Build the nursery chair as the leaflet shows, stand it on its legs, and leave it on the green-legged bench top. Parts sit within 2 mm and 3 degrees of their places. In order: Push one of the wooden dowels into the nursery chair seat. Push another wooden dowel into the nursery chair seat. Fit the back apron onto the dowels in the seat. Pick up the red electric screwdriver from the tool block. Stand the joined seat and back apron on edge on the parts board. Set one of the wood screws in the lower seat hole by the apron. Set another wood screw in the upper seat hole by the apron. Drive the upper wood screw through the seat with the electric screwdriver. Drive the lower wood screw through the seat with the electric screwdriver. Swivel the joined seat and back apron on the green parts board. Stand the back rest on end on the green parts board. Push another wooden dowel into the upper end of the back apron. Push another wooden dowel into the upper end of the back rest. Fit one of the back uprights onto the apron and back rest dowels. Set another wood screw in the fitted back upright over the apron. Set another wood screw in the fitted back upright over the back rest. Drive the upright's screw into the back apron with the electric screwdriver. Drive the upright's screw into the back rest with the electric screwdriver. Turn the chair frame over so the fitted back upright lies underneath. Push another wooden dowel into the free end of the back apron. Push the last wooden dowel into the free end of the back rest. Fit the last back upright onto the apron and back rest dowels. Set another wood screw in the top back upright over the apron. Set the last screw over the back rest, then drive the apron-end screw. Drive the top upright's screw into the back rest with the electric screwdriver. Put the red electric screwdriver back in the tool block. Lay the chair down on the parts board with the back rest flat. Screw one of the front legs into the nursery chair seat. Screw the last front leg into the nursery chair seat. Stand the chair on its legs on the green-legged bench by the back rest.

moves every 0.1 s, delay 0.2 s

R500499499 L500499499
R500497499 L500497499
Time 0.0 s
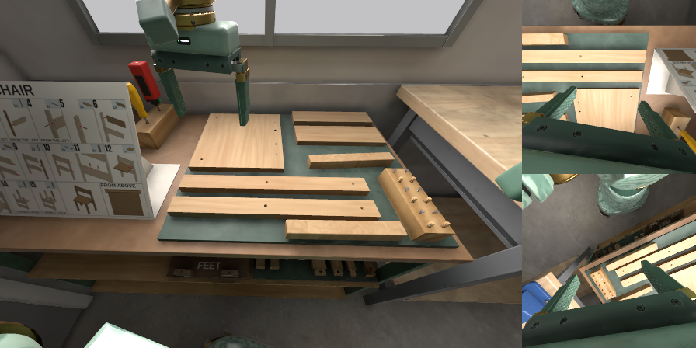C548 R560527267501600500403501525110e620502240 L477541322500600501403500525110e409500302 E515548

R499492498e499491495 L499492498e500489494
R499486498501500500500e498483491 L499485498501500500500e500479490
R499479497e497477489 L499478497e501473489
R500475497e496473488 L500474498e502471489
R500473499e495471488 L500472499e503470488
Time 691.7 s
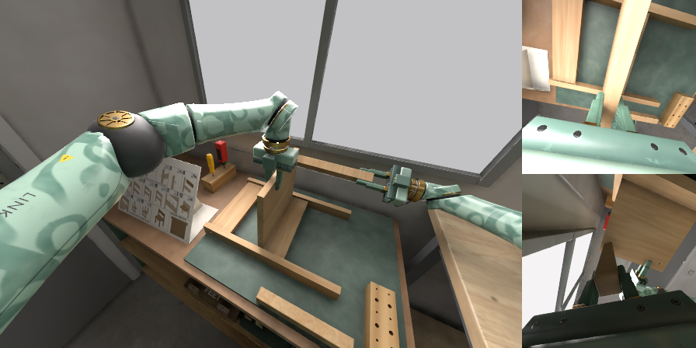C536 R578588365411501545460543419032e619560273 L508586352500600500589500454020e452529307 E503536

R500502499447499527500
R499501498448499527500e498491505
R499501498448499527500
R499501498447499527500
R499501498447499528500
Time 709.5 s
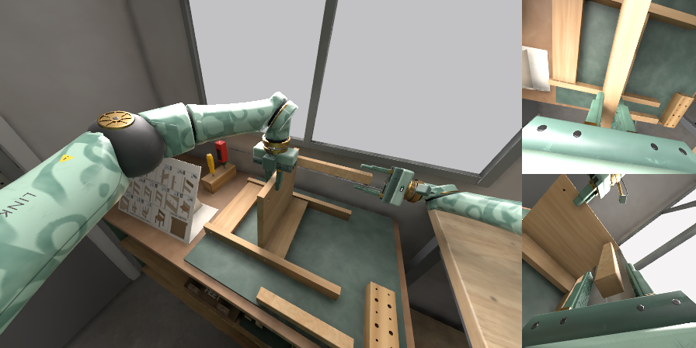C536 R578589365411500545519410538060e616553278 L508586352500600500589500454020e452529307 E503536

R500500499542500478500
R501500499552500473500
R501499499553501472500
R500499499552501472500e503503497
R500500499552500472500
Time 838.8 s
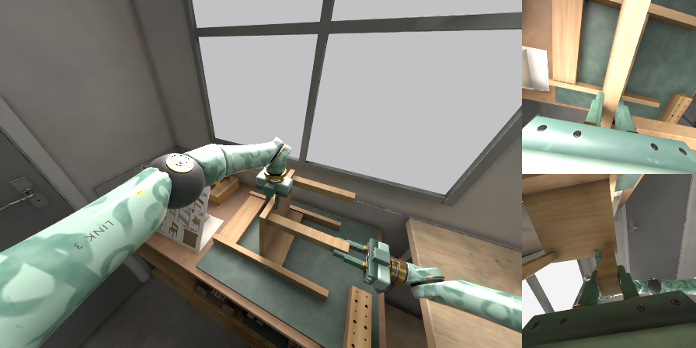C536 R553619321410501545456507411032e630571250 L509617361500600500589500455020e464545307 E503536

hold
hold
R500499499501500499500
hold
hold
R500500499501500500500
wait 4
R500499498501500499500
hold
hold
hold
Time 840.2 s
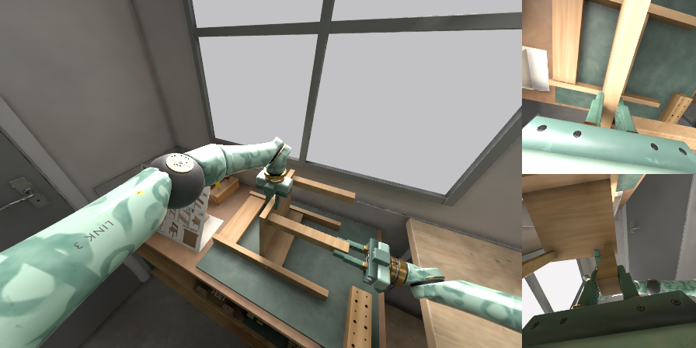C536 R553619321411501545456509411032e630571249 L509617361500600500589500455020e464545307 E503536

hold
R500500499501500499500
hold
R500499499501500500500
R500499499501500500500
hold
hold
R500499498501500500500
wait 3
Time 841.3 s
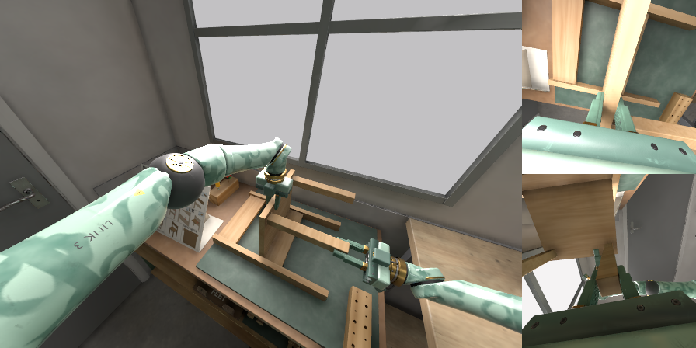C536 R553619321411501545456511411032e630571249 L509617361500600500589500455020e464545307 E503536

hold
R500499499501500500500
hold
R500499499501500500500
R500500499501500500500
hold
hold
R500499498501500500500
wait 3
R500499499501500499500
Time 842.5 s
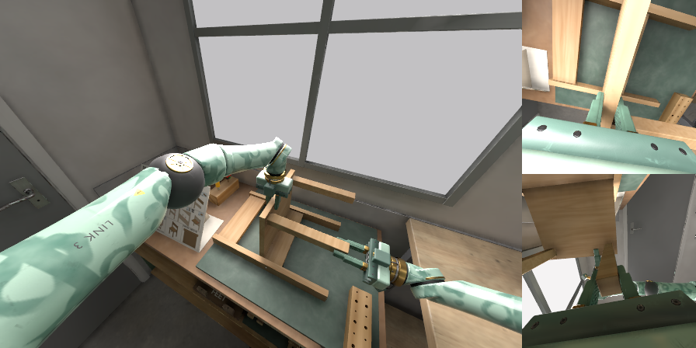C536 R553619321411501545456513411032e630571249 L509617361500600500589500455020e464545307 E503536

hold
hold
R500500499501500500500
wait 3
R500499498501500500500
hold
hold
R500499499500500500500
R500499499499500501500
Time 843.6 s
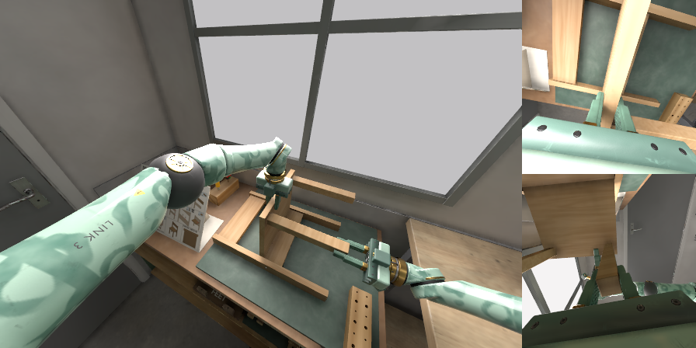C536 R553619321411501545456514411032e630571249 L509617361500600500589500455020e464545307 E503536

R500500499498500501500
R500499499498500501500
R500499499498500501500
R500499499498500501500
R500500499498500501500
R500500499498500501500
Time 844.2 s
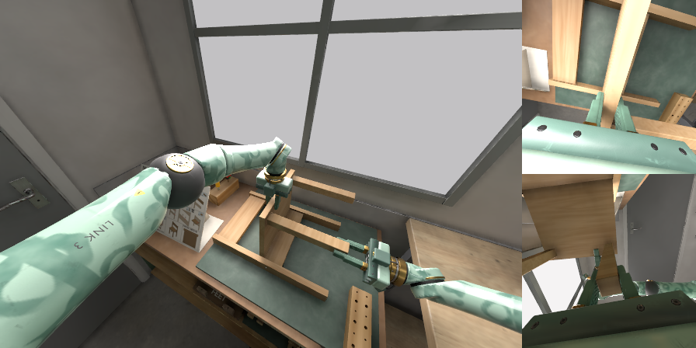C536 R553619321411501545456511411032e630571249 L509617361500600500589500455020e464545307 E503536

R500499499498500501500
R500499498497500502500
hold
R500499499498500501500
R500499499497500502500
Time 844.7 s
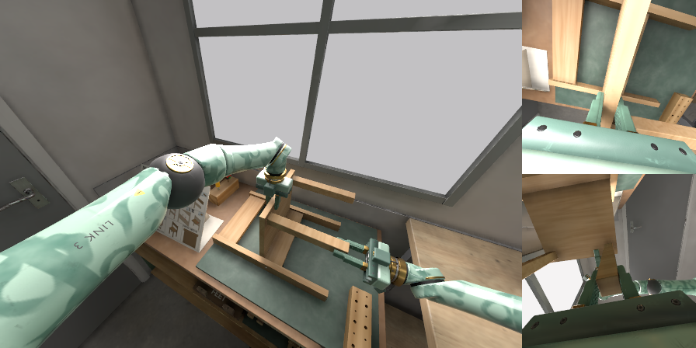C536 R553619321411501545455507411032e630571249 L509617361500600500589500455020e464545307 E503536

hold
R500499499498500501500
R500499499498500502500
R500499499497500502500
hold
